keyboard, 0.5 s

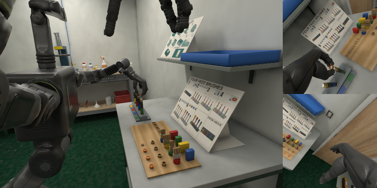R 7 -35 287, 1 100 0, 98 -1 21, 96, tips 15 -12 123, 21 106 124, 4 106 125, -13 107 122, -28 104 102. L -24 284 977, 0 100 0, -98 0 21, 12, tips 15 -32 124, 24 -58 126, 7 -60 126, -10 -41 63, -22 -39 57. Base. Camera 462, -2 28 96, 100 7 0

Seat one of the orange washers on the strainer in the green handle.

L> f1 w2 x12
